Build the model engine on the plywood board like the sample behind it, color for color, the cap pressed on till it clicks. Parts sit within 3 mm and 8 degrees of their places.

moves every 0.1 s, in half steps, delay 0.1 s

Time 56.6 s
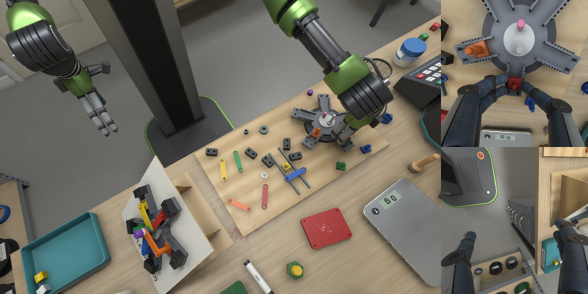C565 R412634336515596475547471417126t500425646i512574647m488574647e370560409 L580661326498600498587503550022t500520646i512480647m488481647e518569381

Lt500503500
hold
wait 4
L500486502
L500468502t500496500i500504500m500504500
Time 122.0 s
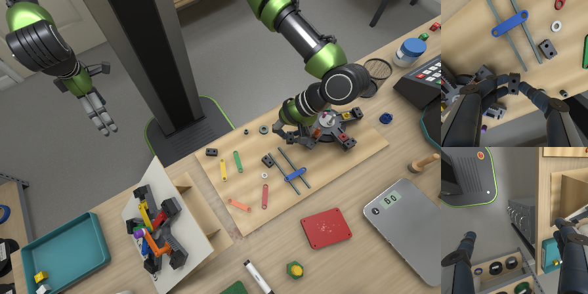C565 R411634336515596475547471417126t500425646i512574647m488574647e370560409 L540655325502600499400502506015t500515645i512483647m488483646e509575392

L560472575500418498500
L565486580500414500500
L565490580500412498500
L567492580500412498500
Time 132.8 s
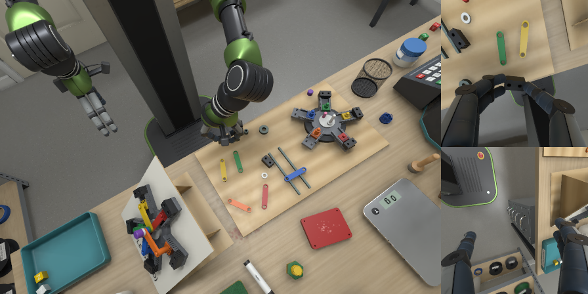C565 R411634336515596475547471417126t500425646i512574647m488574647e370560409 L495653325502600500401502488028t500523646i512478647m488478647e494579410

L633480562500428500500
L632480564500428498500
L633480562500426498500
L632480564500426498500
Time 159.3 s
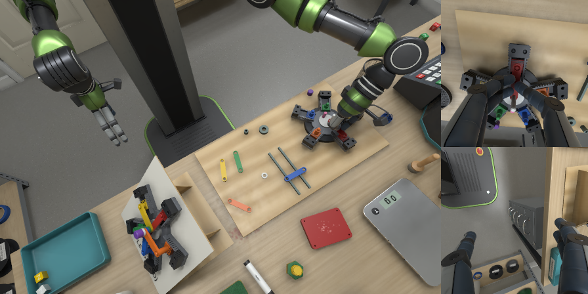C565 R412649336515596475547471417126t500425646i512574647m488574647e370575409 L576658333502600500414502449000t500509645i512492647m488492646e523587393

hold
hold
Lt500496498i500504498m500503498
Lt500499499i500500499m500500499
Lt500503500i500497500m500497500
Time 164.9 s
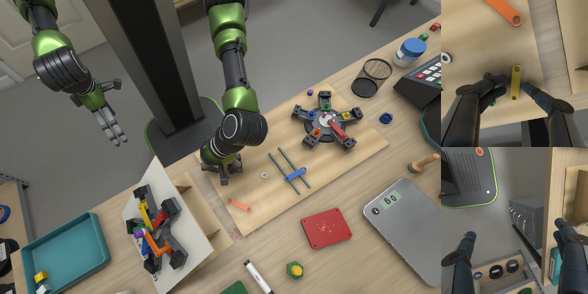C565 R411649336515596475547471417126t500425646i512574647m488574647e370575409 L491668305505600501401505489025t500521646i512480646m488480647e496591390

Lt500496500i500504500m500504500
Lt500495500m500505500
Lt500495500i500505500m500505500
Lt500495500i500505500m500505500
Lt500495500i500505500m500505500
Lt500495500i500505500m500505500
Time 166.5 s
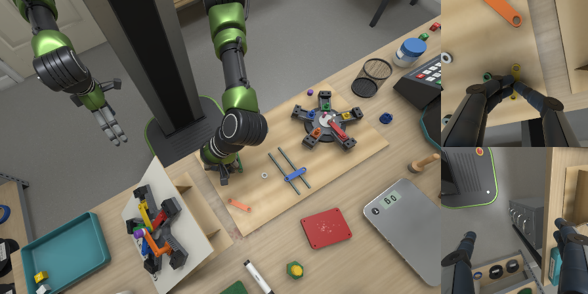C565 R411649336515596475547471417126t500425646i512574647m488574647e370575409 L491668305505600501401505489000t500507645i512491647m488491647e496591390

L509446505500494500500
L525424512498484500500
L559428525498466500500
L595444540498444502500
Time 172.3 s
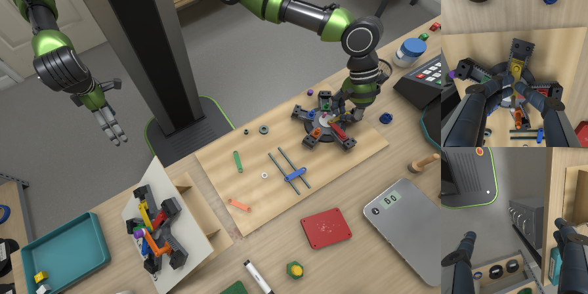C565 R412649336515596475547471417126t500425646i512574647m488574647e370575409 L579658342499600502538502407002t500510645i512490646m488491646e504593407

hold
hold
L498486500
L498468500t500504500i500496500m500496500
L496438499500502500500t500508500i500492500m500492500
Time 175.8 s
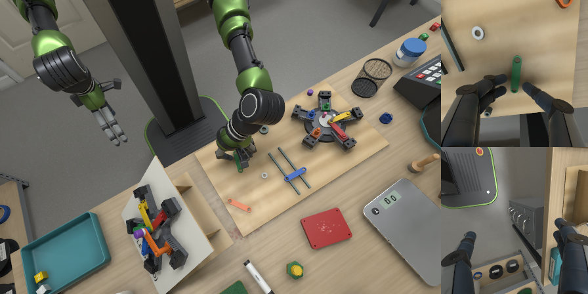C565 R411649336515596475547471417126t500425646i512574647m488574647e370575409 L501667315505600501403505477025t500522646i512480646m488480647e497593400

hold
hold
Lt500494500i500504500m500505500
hold
Li500504500m500505500
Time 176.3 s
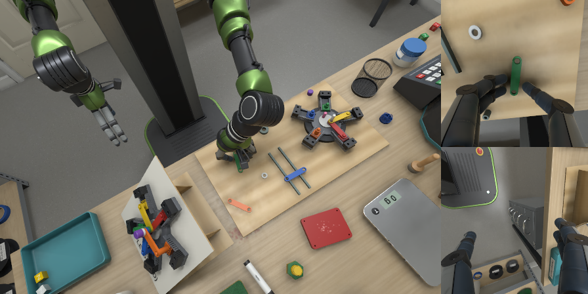C565 R411649336515596475547471417126t500425646i512574647m488574647e370575409 L501668315505600501403505477024t500521646i512480646m488480647e497593400

Lt500494500i500504500m500506500
Lt500494500i500504500m500505500
Lt500494500i500504500m500505500
Lt500494500i500505501m500506500
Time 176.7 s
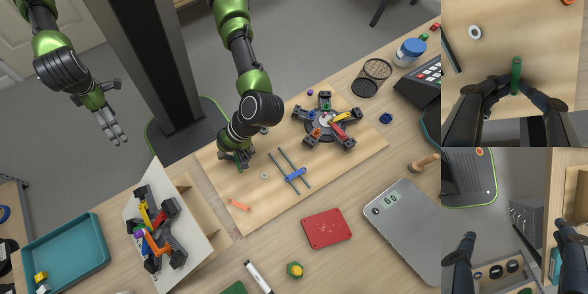C565 R411649336515596475547471417126t500425646i512574647m488574647e370575409 L501668315505600501403505477011t500514646i512485646m488487647e497593400

Lt500499499i500505500m500501499
Lt500498499i500501500m500502499
Lt500495497i500502498m500504498
Lt500493498i500504498m500505499
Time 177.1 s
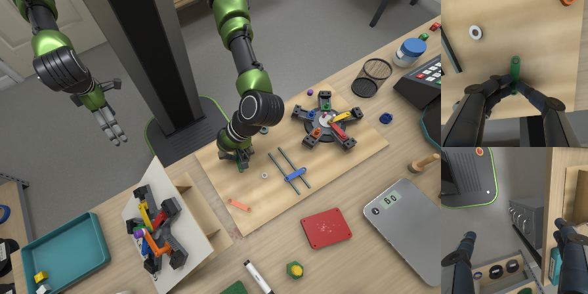C565 R411649336515596475547471417126t500425646i512574647m488574647e370575409 L501668315505600501403505477005t500511646i512488647m488489646e497593400

Lt500493497m500505498
hold
hold
Li500503499
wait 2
R500496500 L500496502
R500484500e500486500 L500486502e500486500
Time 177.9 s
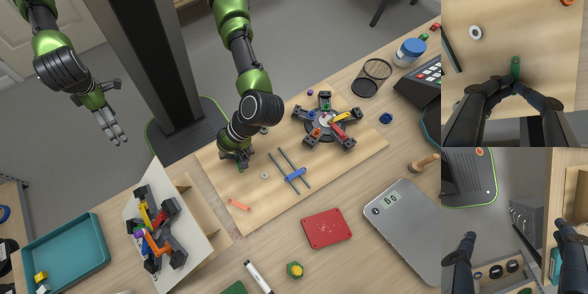C565 R411649336515596475547471417126t500425646i512574647m488574647e370575409 L501668315505600501403505477000t500507644i512490646m488490646e497593400

R500466502e500468500 L500468500e500468500
R500448502e500452500 L500448500e500452500
R500436502e500444502 L500436500e500446502
R500436502e500444502 L500434502e500446502
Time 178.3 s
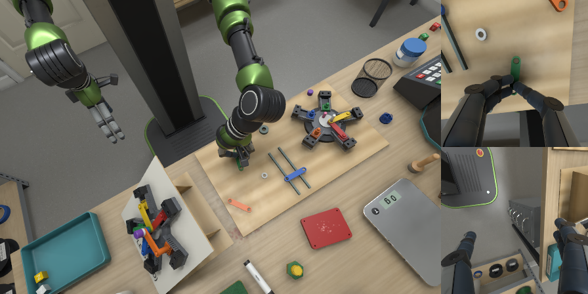C565 R411643336515596475547471417126t500425646i512574647m488574647e370571409 L501662315505600501403505477000t500507644i512490646m488490646e497589400

R500440502e500446500 L500438502e500446502
R500444502e500446500 L500444502e500446500
R500446500e500446500 L500448502e500446500
R500448500e500446500 L500448500e500446500
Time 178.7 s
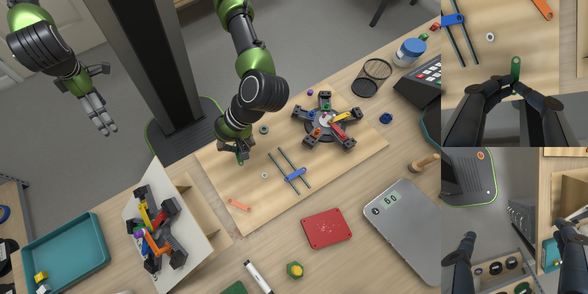C565 R411633336515596475547471417126t500425646i512574647m488574647e370562409 L501652315505600501403505477000t500507644i512490646m488490646e497580401

R500458500e500448498 L500456500e500446498
R500472502e500460498 Le500458498
L500486502
hold
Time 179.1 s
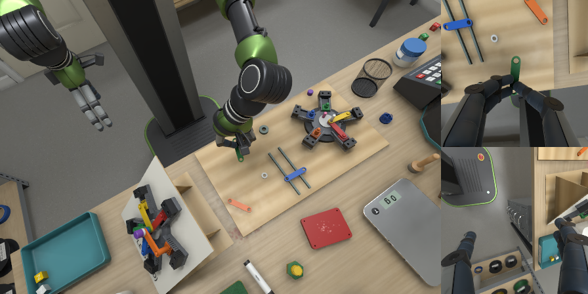C565 R411627335515596474547471417126t500425646i512574647m488574647e370553409 L501646315505600501403505477000t500507644i512490646m488490646e497571400

hold
hold
L511498506
L524498514500502500500
L549496525500504500500
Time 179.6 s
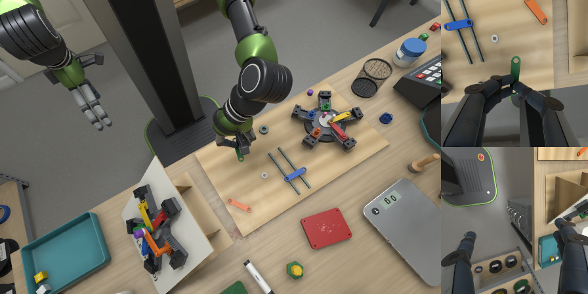C565 R411626336515596475547471417126t500425646i512574647m488574647e370552409 L501645315505600501403505477000t500507644i512490646m488490646e497570400

L573494537500506500500
L598494548500508502500
L615494557500510502500
L624494562500512502500
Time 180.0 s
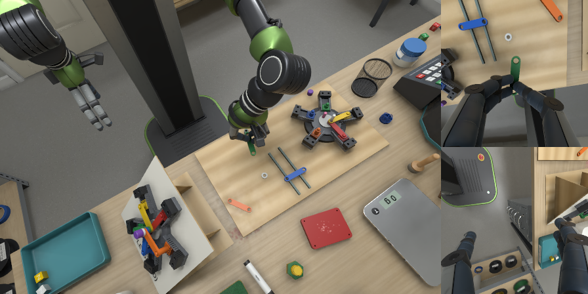C565 R411626336515596475547471417126t500425646i512574647m488574647e370552409 L512645320505600501402505480000t500507644i512490646m488490646e498570402

L628492565502512500500
L628490563502512500500
L628490563502512500500
L630492563502512500500
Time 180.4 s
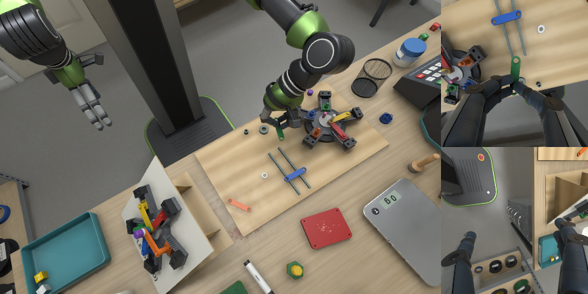C565 R411626336515596475547471417126t500425646i512574647m488574647e370552409 L533644330503600500401503486000t500507644i512490646m488490646e501570403

L630492565502512500500
L630492563502510500500
L626494563500510500500
L613504555500510500500
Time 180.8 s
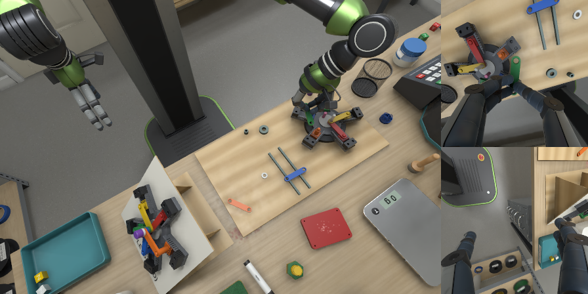C565 R411626336515596475547471417126t500425646i512574647m488574647e370552409 L554643340502600500400502493000t500507644i512490646m488490646e509569400

L592518546
L559528529502506498500
L530530516
L509520507
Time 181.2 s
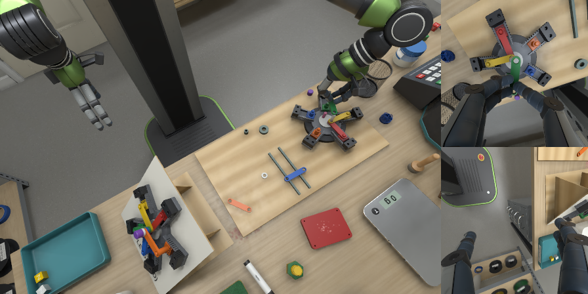C565 R412626336515596475547471417126t500425646i512574647m488574647e370552409 L570645348502600500400502497000t500507644i512490646m488490646e519566397

L502510502
L498502502500500500500
hold
hold
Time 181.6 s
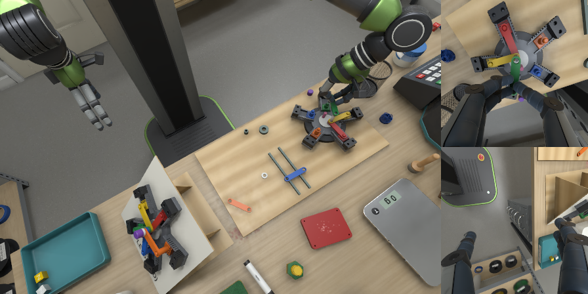C565 R412626336515596475547471417126t500425646i512574647m488574647e370552409 L572648349502600501400502498000t500507644i512490646m488490646e521565396

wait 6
L498498500
hold
hold
L498502500498500498500
L500506500498502498500
L498510502
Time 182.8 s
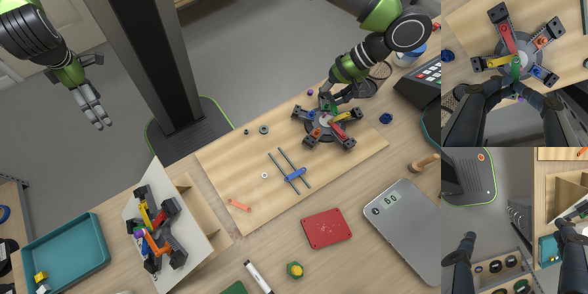C565 R412626336515596475547471417126t500425646i512574647m488574647e370552409 L572648349502600500400502498000t500507644i512490646m488490646e521565396

L500512502
L498516502
L498520500
L498522500
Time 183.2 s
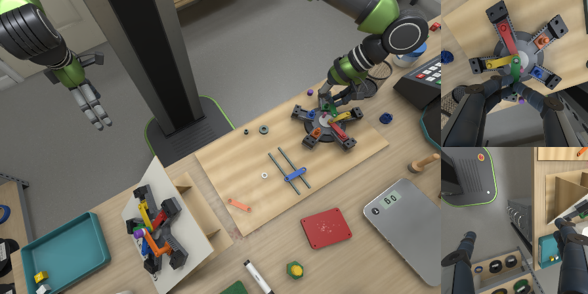C565 R412626336515596475547471417126t500425646i512574647m488574647e370552409 L572650349503600500400503499000t500507644i512490646m488490646e521565395

L500522500
L500520500
L500516500
L498514500
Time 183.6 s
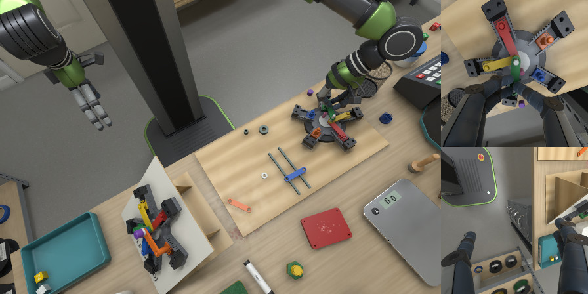C565 R412626336515596475547471417126t500425646i512574647m488574647e370552409 L572654349503600500400503499000t500507644i512490646m488490646e522565394

L498512502
L498510502
hold
hold
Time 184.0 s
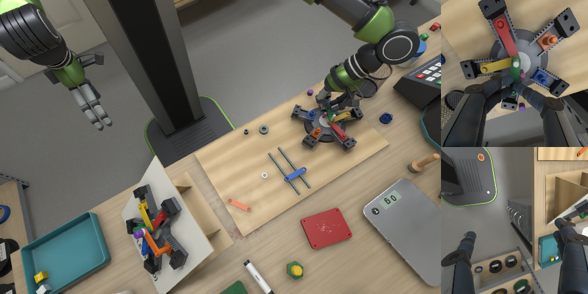C565 R412626336515596475547471417126t500425646i512574647m488574647e370552409 L572656349503600500400503499000t500507644i512490646m488490646e523564394

hold
hold
Lt500499499i500501499m500503499
Lt500504501i500499500m500499500
Lt500507502i500497501m500497501
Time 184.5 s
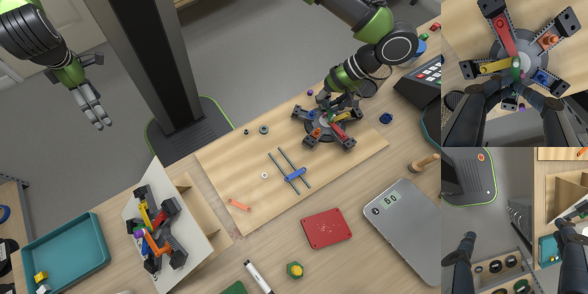C565 R412626336515596475547471417126t500425646i512574647m488574647e370552409 L572657349503600500400503499000t500507644i512490646m488490646e524564394

Lt500507502m500496501
hold
Lt500502500
hold
hold
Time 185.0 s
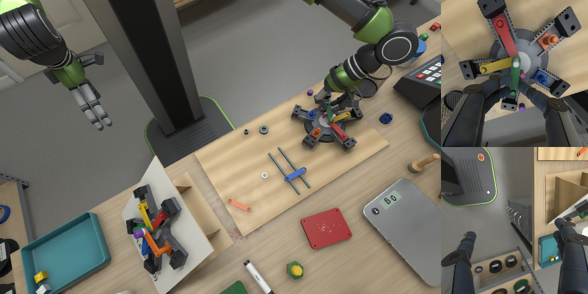C565 R412626336515596475547471417126t500425646i512574647m488574647e370552409 L572657349503600500400503499010t500514646i512487647m488487647e524564394

L498486500
L498472500t500504500i500496500m500496500
L496444497500498500500t500507500i500492500m500493500
L493426493500490500500t500507500
L483432475500470500500
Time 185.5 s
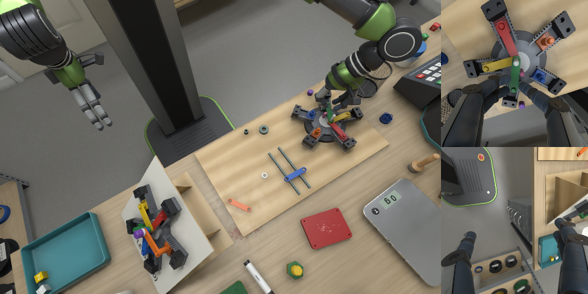C565 R412626336515596475547471417126t500425646i512574647m488574647e370552409 L572653348503600500400503499016t500517645i512485647m488484647e522565395

L472454456500446500500
L462484438500430502500
L458502429500420502500
L456514427500418502500
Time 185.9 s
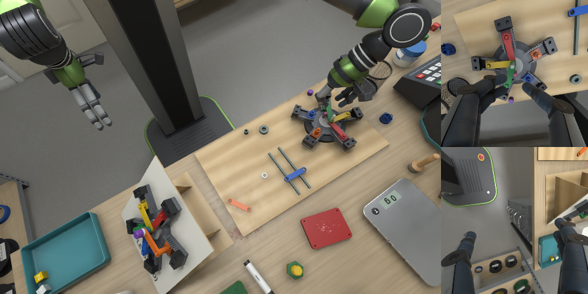C565 R412626336515596474547471417126t500425646i512574647m488574647e370552409 L568644342503600501403503475025t500522645i512480647m488480647e517567397

L454518425500416502500
L454518425498416502500
L454518425498416500500
L456518425498416500500
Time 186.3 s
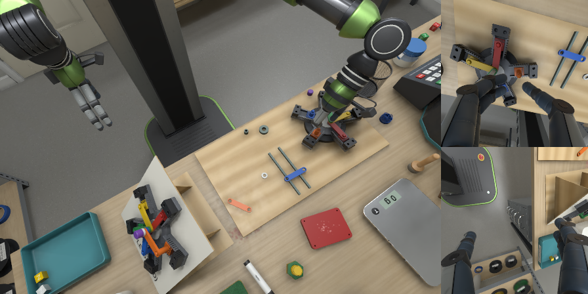C565 R412626336515596475547471417126t500425646i512574647m488574647e370552409 L561647330501600503425503434025t500522645i512480647m488480647e513568397

L456518427500416498500
L456518427500416498500
L456518427500416498500
L456518425500416498500
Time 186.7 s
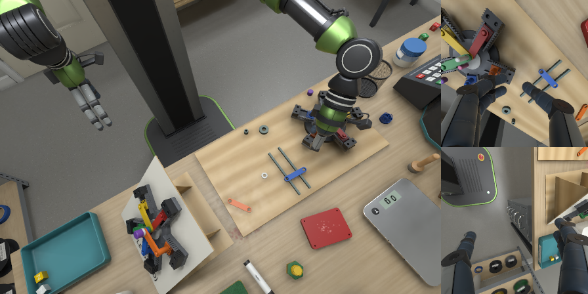C565 R411626336515596475547471417126t500425646i512574647m488574647e370552409 L554650318500600504464504407025t500522645i512479647m488480647e509568396

L456520427500418498500
L459528432500424498500
L464534440500436498500
L476538458498456498500
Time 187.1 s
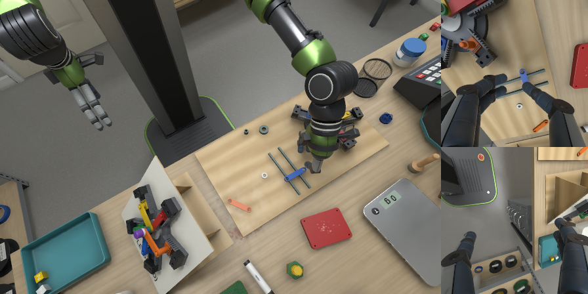C565 R411626336515596475547471417126t500425646i512574647m488574647e370552409 L547654306498600506510506401025t500522645i512479647m488480647e507567391

L485534478498476498500
L493524493
hold
hold
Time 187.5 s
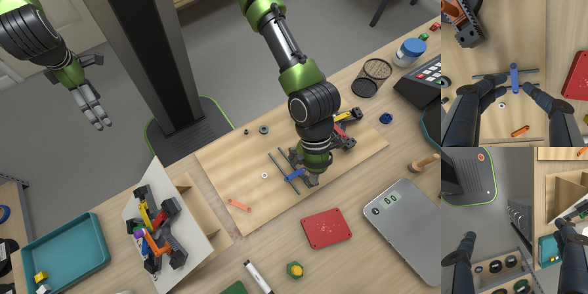C565 R411626335515596475547471417126t500425646i512574647m488574647e370552409 L544660300498600505529505405025t500522645i512479647m488480647e507566385

hold
hold
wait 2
R500496502 L500494502
R500484502e500484500 L500482502e500484500
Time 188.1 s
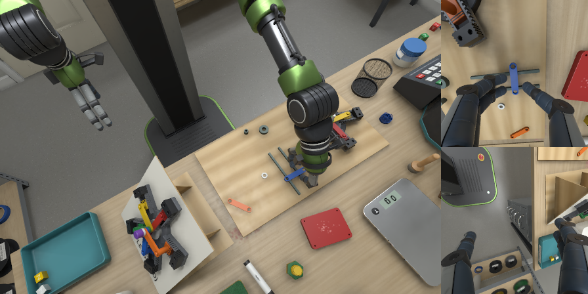C565 R411626336515596475547471417126t500425646i512574647m488574647e370552409 L544660300499600505530505405025t500522645i512479647m488480647e507565385

R500468502e500468500 L500466502e500468500
R500460502e500458500 L500458502e500456498
R498466502e500464500 L500464502e500462498
hold
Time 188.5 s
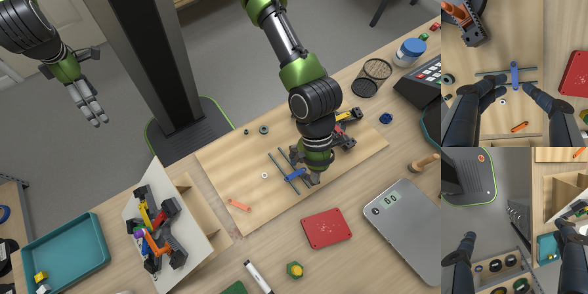C565 R412621336515596475547471417126t500425646i512574647m488574647e370549409 L544655300499600505530505405025t500522645i512479647m488480647e507562385

hold
hold
hold
R500498502 L500510502502498500500
L500524500506498501500
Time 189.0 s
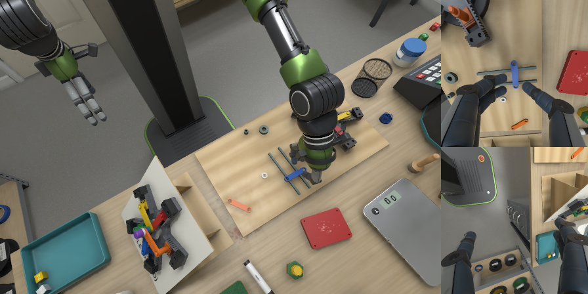C565 R411620335515596475547471417126t500425646i512574647m488574647e370546409 L544654300499600505530505405025t500522645i512479647m488480647e507559385

L500534500508498501500
L500534498508498501500
L500524500
hold
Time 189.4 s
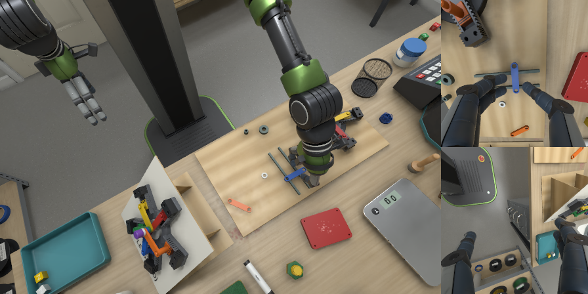C565 R411620335515596475547471417126t500425646i512574647m488574647e370546409 L544659300498600509531509405025t500522645i512479647m488480647e509557379

hold
hold
hold
hold
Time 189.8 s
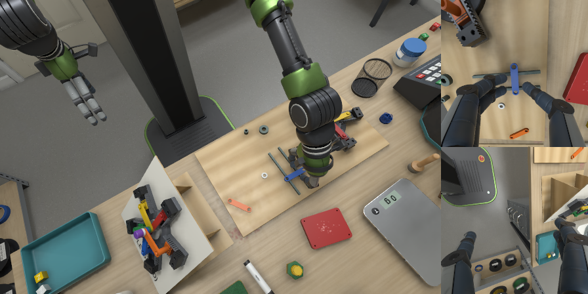C565 R411620336515596475547471417126t500425646i512574647m488574647e370546409 L544660300498600510531510405025t500522645i512479647m488480647e510556378

hold
L500498502500508500500
L498498502500518502500
L498496502497536504500
L498494502495554503500
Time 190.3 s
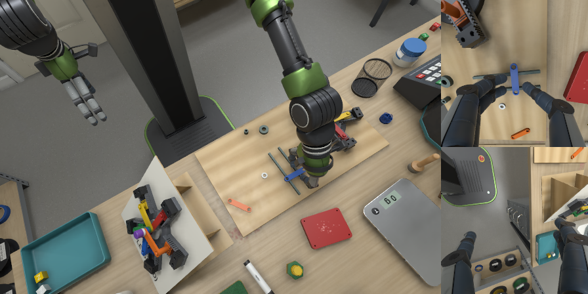C565 R411620335515596475547471417126t500425646i512574647m488574647e370546409 L544660300498600510528510404025t500522645i512479647m488480647e510556378

L500492502492570503500
L500490502490582503500
L500490502488588502500
L498490500488590500500
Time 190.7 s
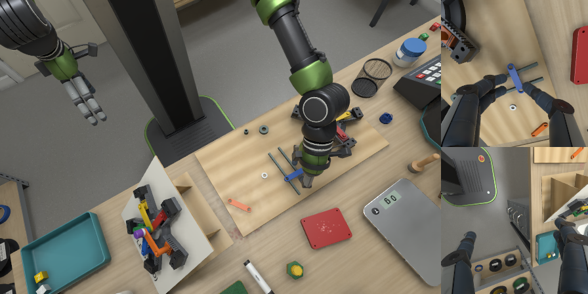C565 R411620335515596475547471417126t500425646i512574647m488574647e370546409 L544659300499600507493507401025t500522645i512479647m488480647e512556378

L498490500488590498500
L498490500488590496500
L500490500488590496500
L498490502491590495500
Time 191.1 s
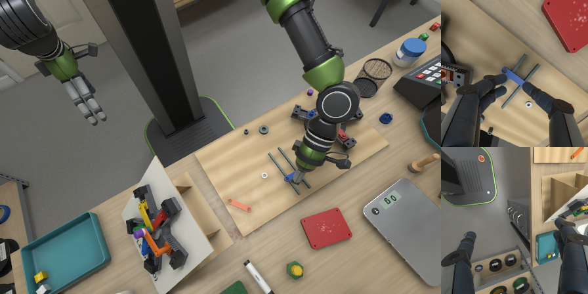C565 R412620335515596475547471417126t500425646i512574647m488574647e370546409 L544658300502600501445502417025t500522645i512479647m488480647e516554376

L500488502491590493500
L499490504493590491500
L497490504492590489500
L498490502492590487500
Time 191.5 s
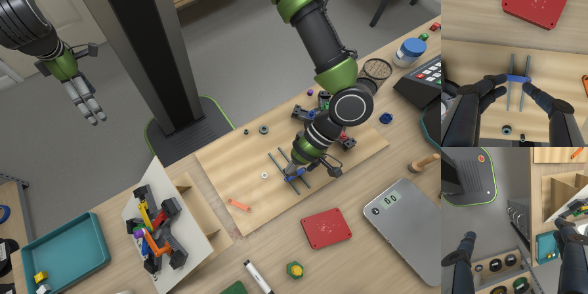C565 R412620335515596475547471417126t500425646i512574647m488574647e370546409 L544656300505600494411501455025t500522645i512479647m488480647e520550371

L495490503492590485500
L498490502494588483500
L497490504496588483500
L498490502499588482500
